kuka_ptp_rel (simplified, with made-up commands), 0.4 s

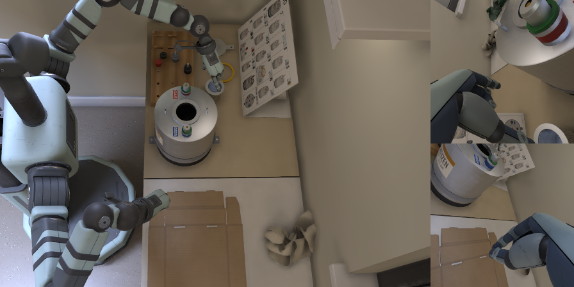R joints 159 78 68 133 78 -26 -60, 360 -264 1048, 0 0 -100, 83 56 0, 0, tips 13 37 104, 14 46 105, 5 37 57, -8 35 50. L joints 136 26 21 82 -1 -42 -75, 590 183 980, 9 4 -99, -39 92 0, 60, tips 13 10 103, 13 -89 104, 5 -37 62, -8 -33 56. Torso joints 653. Base. Camera 372 -599 2264, 14 38 -91, 99 -14 9

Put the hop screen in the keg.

R: PTP_REL {A1 0.06, A2 0.05, A3 0.04, A4 0.07, A5 0.05, A6 -0.04, A7 0.04}
R: GRIP(0.4)
L: PTP_REL {A1 -15.72, A2 1.54, A3 0.39, A4 -14.49, A5 -5.36, A6 -6.27, A7 -2.27}
L: GRIP(60.1)
